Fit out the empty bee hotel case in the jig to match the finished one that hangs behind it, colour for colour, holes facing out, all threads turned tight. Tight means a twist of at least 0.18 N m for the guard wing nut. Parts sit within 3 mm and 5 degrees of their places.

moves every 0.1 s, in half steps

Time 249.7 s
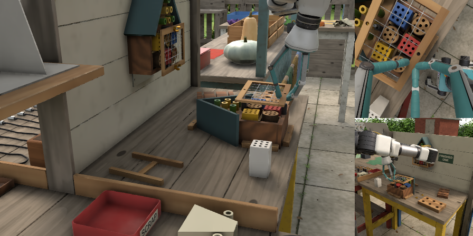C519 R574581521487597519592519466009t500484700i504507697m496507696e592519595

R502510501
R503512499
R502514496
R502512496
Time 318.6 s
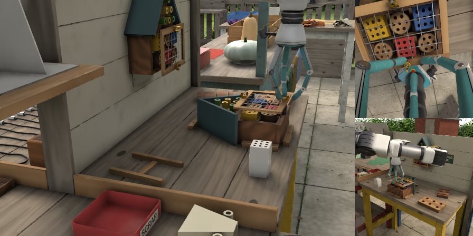C519 R577582530499600499590501544033t500477700i519511700m481511700e615516610

R518500482500666500500
R515500478500666500500e492508494
R510498476500666500500t500503499e485510490
R506498474501666498500
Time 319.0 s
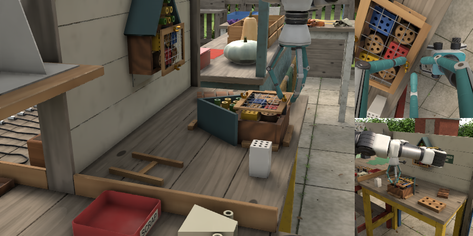C519 R579582527499600500585501447033t500477700i519511700m481511700e613518609

R501498471500666500500
R494498472500666500500
R488498474500666500500
R488498479498634499500t500504499
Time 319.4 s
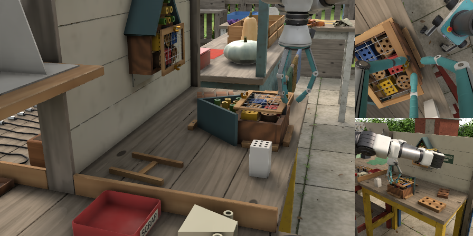C519 R578582524499600500512501401033t500476700i519511700m481511700e608522605

R492498485498588499500
Rt500505499
R501498494
hold
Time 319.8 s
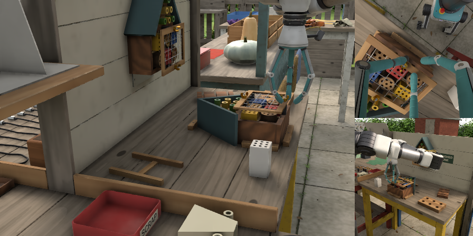C519 R577582523500600500474500403033t500477700i519511700m481511700e607524604

hold
hold
R504498497500490500500t500505498
R508494511500452500500
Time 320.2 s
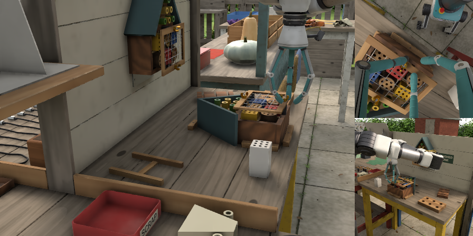C519 R577583523500600500474500403032t500477700i519511700m481511700e607524604

R509490522500404500500
R500488527500368500500
R487488522500348500500t500501500e525468521
R484492514500344500500t500498501e514472512
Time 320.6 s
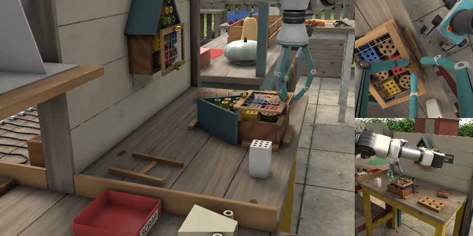C519 R577581526500600500531500405029t500482698i519511700m481511700e610521607

R488496505502342501500t500496502
R497498501502342501500
R501498498500342500500
R501498498500340500500
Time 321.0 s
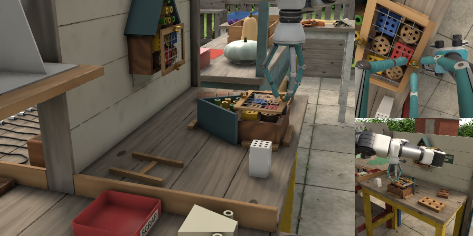C519 R575581527500600500587500451032t500478700i519511700m481511700e610519607

R501498498500340500500
R504498497500340500500
R504496497500342500500
R504496497500342500500
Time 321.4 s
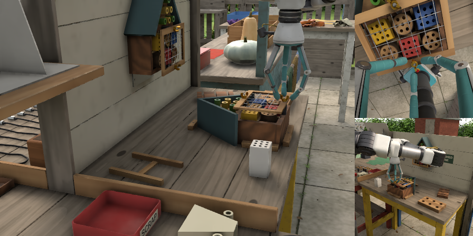C519 R575581527500600500590500543032t500478700i519511700m481511700e610518607

R502498496500342500500
R502498496500342500500
R502498496500342500500e507486508
R503498499500342500500
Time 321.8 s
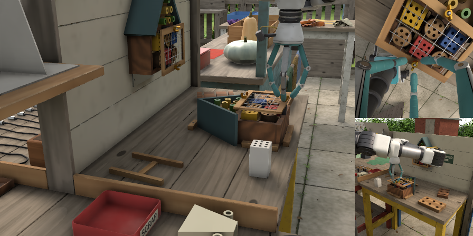C519 R575581527500600500527500596032t500478700i519511700m481511700e610518607

R503498499500340500500
R503498499500340500500
R504498497500340500500
R502498496500342500500
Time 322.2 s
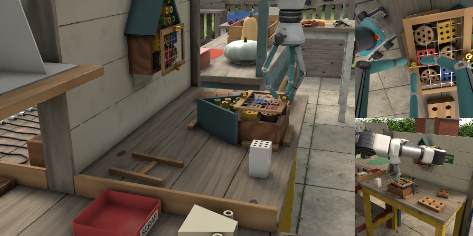C519 R575581527500600500454500589032t500478700i519511700m481511700e610517608

R502498496500342500500
R501498498500342500500
R501498498500342500500
R498500495500342500500e505490504
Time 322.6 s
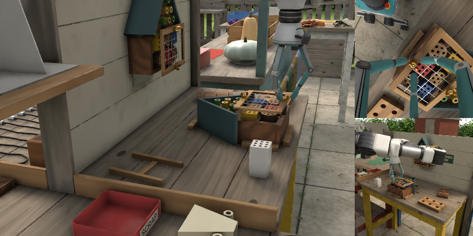C519 R575581527500600500403500524032t500478700i519511700m481511700e610516608

R493504492500356500500
R488504492500434500500
R487504494500526500500
R491502500500602500500
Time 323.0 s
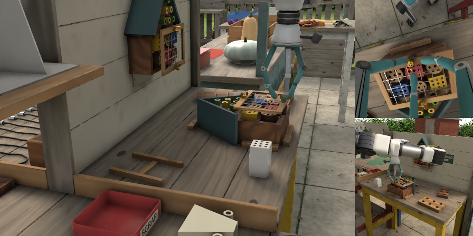C519 R573582526500600500406500466032t500478700i519511700m481511700e609516607

R496500505500640500500
R499500506500652500500
R501498507500656500500t500501499
R501498507502656501500
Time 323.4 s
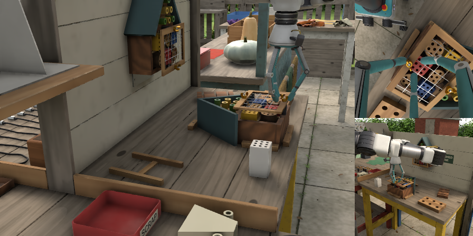C519 R573582528500600500408500540033t500477700i519511700m481511700e610517608

R505498509502656501500e519490511
R507498508502656501500
R509498509499658502500t500501500
R512498508499658502500
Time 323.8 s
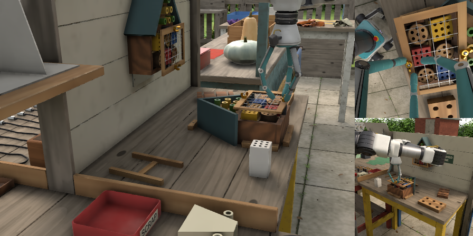C519 R573582529500600500469500595033t500477699i519511700m481511700e612516608

R513498506500658500500t500502500
R515498505500656500500
R517498502500656500500
R521498499502656501500
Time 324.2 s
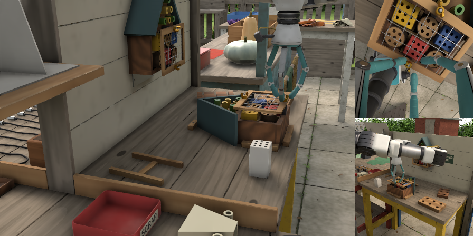C519 R575582530500600500541500591032t500477700i519511700m481511700e614516610

R520498496502658501500
R520500492500658500500e509494504
R519500489500658500500
R519498485500656500500t500503499
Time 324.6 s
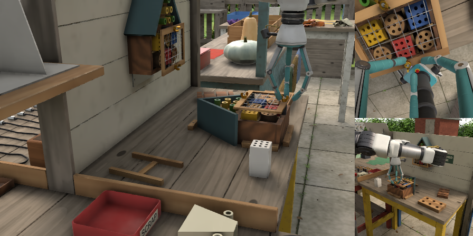C519 R578582530499600500598501520033t500477700i519511700m481511700e615516610

R516498481500656500500
R511498477500656500500
R509498473500658500500
R502498472500658500500t500504499
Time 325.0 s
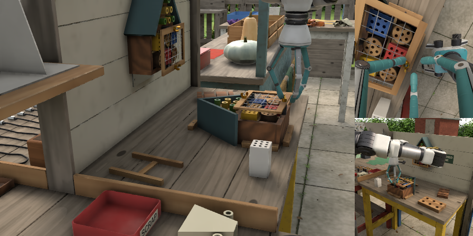C519 R579583527499600500580501440033t500476700i519511700m481511700e612519608

R498498472500656500500
R491498473500656500500
R488498474500648500500t500505499e480516486
R490498479500610500500
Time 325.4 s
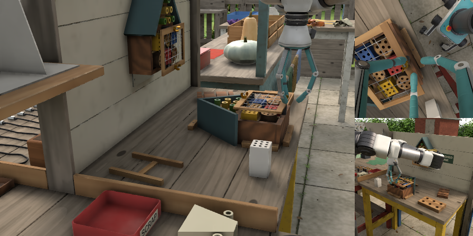C519 R578583524500600501520501402033t500476700i519511700m481511700e608523605

R494498486500564500500t500505499
hold
Rt500505499
R501498494497502501500t500505499
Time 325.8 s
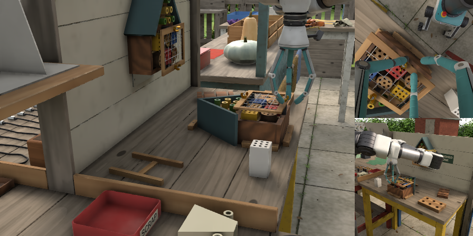C519 R577583523500600501481501402032t500477699i519511700m481511700e606524604

hold
hold
hold
R506494510500452500500
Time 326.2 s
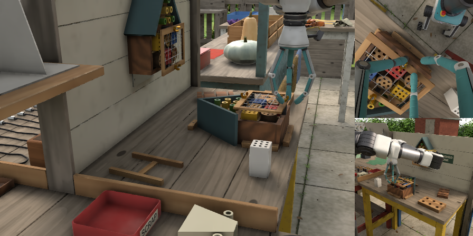C519 R577583522500600500481500402032t500478699i519511700m481511700e607524604

R508490524500404500500
R498488528500364500500
R484488523499348502500
R480492513500344500500t500498501
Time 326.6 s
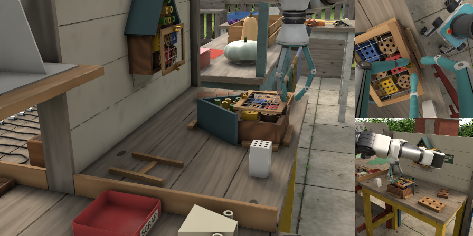C519 R577581526500600500538500407029t500482699i519511700m481511700e610520607

R487496505500342500500t500496501
R496496500500342500500
R501498498500340500500t500498500
R503498499500342500500e509484509
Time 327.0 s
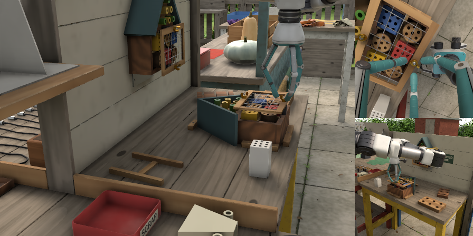C519 R575581527500600500590500457032t500478700i519511700m481511700e610520607

R503498499500342500500
R504498497499342502500
R504498497499342502500
R504498497499342502500
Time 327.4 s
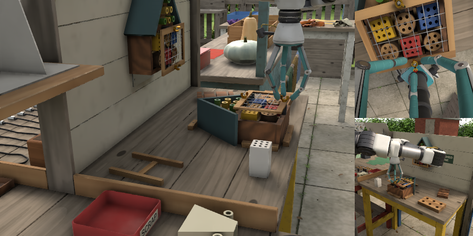C519 R575581527500600500587500549032t500478699i519511700m481511700e610518607

R502496496500342500500
R502496496500342500500
R502498496500340500500
R503498499500340500500
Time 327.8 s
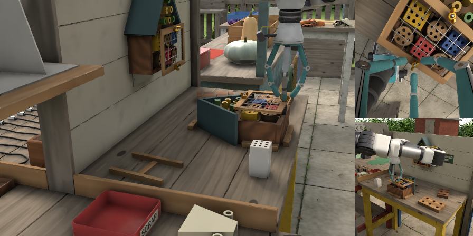C519 R575581527500600500531500595032t500478699i519511700m481511700e610518607

R503498499500342500500
R503498499500342500500e506482505
R502498496500342500500
R502498496500342500500
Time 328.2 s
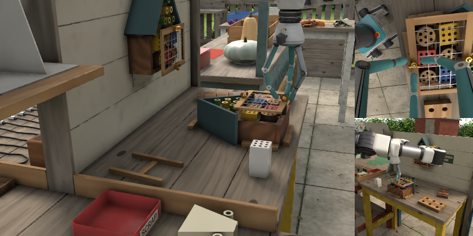C519 R575581527500600500440500580032t500478699i519511700m481511700e610516608

R502498496500342500500
R503498499500342500500
R501498498500342500500
R498500495500342500500
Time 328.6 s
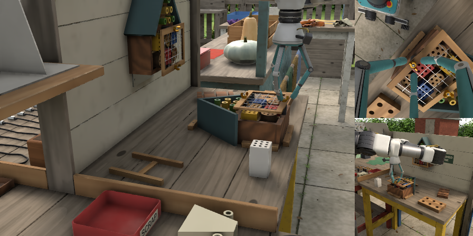C519 R575581527500600500400500508032t500478699i519511700m481511700e610516608

R493504492500358500500
R488506492500438500500
R487504494500532500500
R489502499500610500500
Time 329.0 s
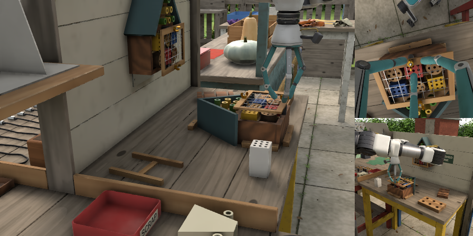C519 R573582526500600500408500461032t500478699i519511700m481511700e609517607

R494500504500648500500
R499500506500660500500
R501498507500664500500e519490511
R503498508502666501500
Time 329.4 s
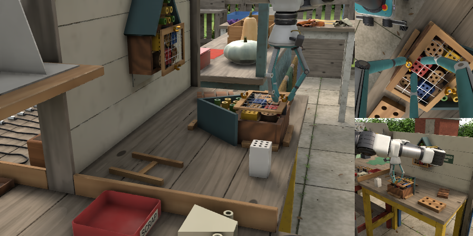C519 R573582528500600500408500540033t500477700i519511700m481511700e610517607

R505498509502666501500t500502500
R506498510501666503500
R509498509499666502500
R513498509499666502500
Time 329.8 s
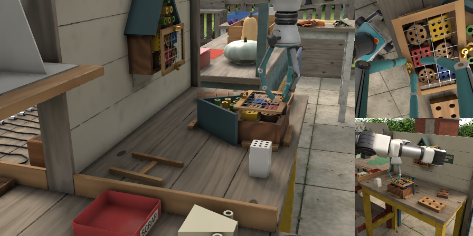C519 R573583529500600500474500596033t500477700i519511700m481511700e612516608

R516498508500666500500
R518498504500666500500
R520498501501666498500t500503499
R521498497500666500500
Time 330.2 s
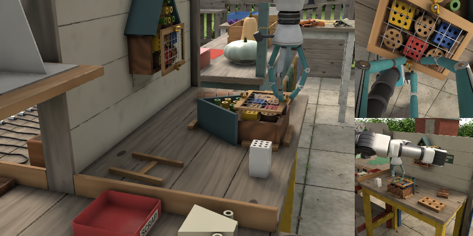C519 R575583530500600500549501587033t500477700i519511700m481511700e614516610

R522498495500668500500e514492507
R522498491500668500500e509494504
R520498486500666500500t500504499e502498501
R519498480501666498500
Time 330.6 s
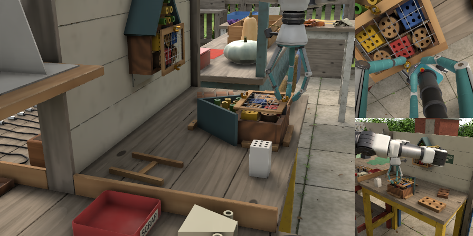C519 R578583529499600500600501505033t500476700i519511700m481511700e615516610

R515498474501666498500
R510498471500666500500t500505499
R504498469500666500500
R495498469500666500500
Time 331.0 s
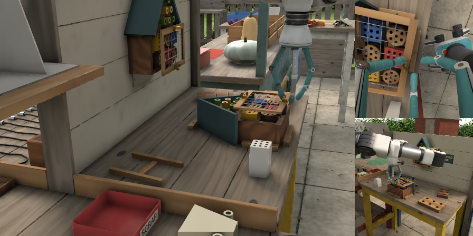C519 R579583527500600500574500433033t500476700i519511700m481511700e611520608

R491498469500658500500t500506499
R492498476500616500500t500506498
R495498484500568500500
hold
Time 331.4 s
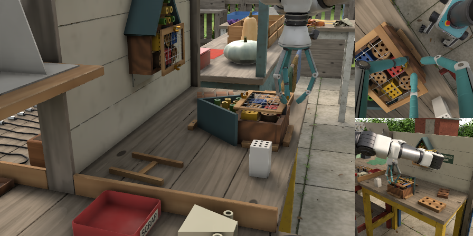C519 R578583523500600501506501400032t500477699i519511700m481511700e607524604

hold
hold
hold
R505494509497454501500t500504499
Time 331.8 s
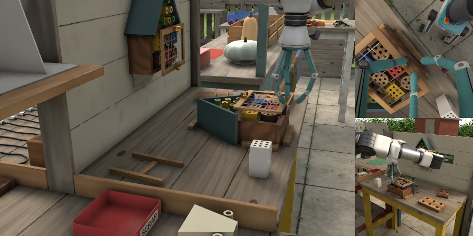C519 R578583523500600501499501400032t500478699i519511700m481511700e607524604

R503492521497406501500
R492492525497366501500t500504500e541460534
R480494519499352502500
R479496510499348502500t500498501
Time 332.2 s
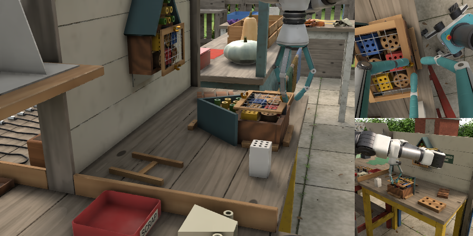C519 R577582526500600499552500415029t500482699i519511700m481511700e611520607

R487498503500346500500t500496501
R496496498499344502500
R501498498501344503500t500498500
R502498496501344503500
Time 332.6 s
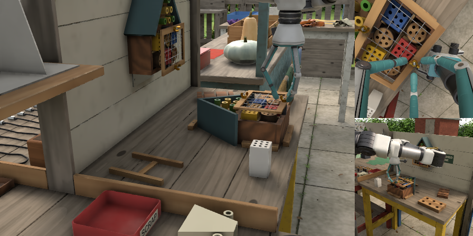C519 R575582527500600499598500481032t500478700i519511700m481511700e611519608

R504498497501346503500
R504498497502346501500
R502498496500346500500e507486508
R501498498500346500500
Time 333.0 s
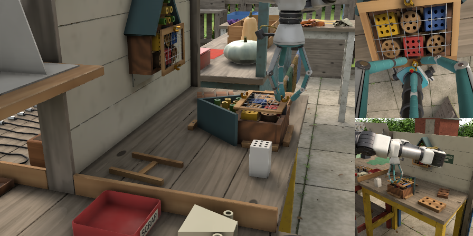C519 R575582527500600499586501551032t500478699i519511700m481511700e611519608

R501498498499346502500
R503498499499344502500
R504498497499344502500
R502496496501344503500
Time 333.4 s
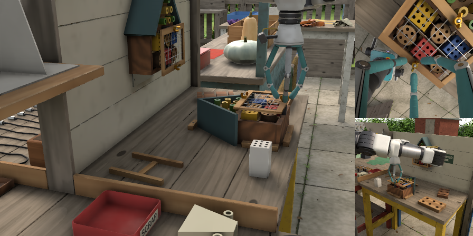C519 R575582527500600499520501598032t500478699i519511700m481511700e611517608

R502496496501346503500
R502496496501346503500
R503498499502346501500
R503498499500346500500
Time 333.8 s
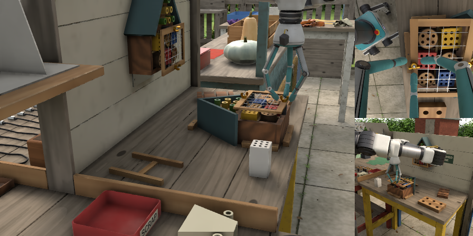C519 R575582527499600499433500574032t500478699i519511700m481511700e611517608

R501498498500346500500e506484505
R498500504500346500500
R494502508502352501500
R494502508502390501500
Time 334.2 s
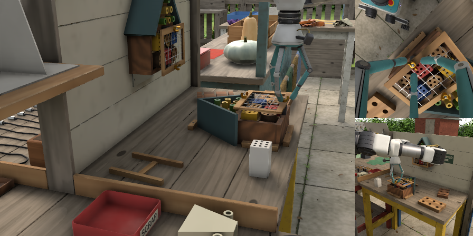C519 R575582527500600499401500511032t500478699i519511700m481511700e611515608

hold
hold
R503498499500492500500
hold
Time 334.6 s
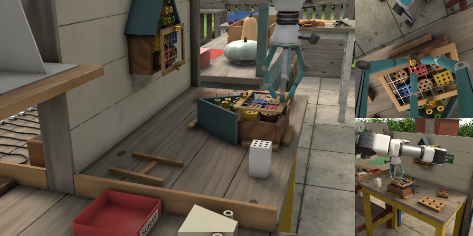C519 R574583528500600500404500474032t500478699i519511700m481511700e611515608

hold
hold
Rt500503500i498498500m502498500
R503500499t500505500i496497500m504497500
Rt500505500i496497500m504498500
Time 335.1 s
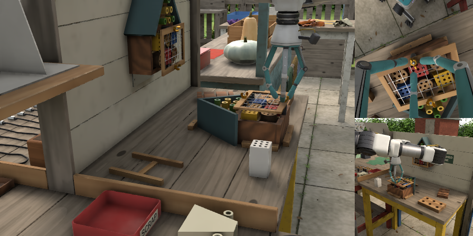C519 R574583529500600499404500473027t500481699i517510700m483510700e611515609

R504500500500508500500t500505500i495498500m505498500
R506498501500550500500t500501500i498499500m502499500
R508498502500598500500t500512496i485492494m515491494
R511498501500636500500t500502500i498499500m502499500
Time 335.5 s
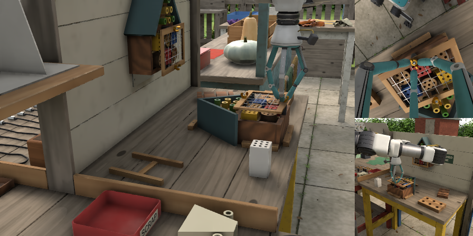C519 R574583529500600499400500493013t500487698i511507699m490506698e612515609

R512498499500656500500t500505498i492495497m506496498
R513498497500662500500t500502499i493496498m501499500
R512500495500666500500t500504499i491495497m504497498
R511500492500666500500
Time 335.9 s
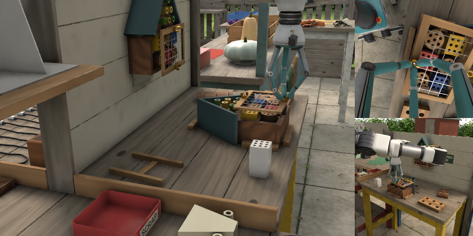C519 R576583529499600499428500570006t500490698i511506699m495502696e613515609

R511500492500666500500
R508500488500666500500m501500500e500500500
R508500488501662498500
R505500489501642498500
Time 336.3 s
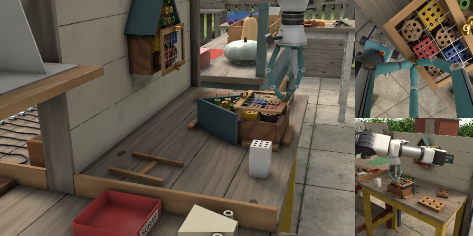C519 R577583528499600500509500600006t500490698i513506699m496502696e612516609

R503500490498618499500
R500500491500598500500t500501500i491497498m498501501
R500500491500590500500t500499500i492499498m497502501
R499500493500586500500i492499499m496502502
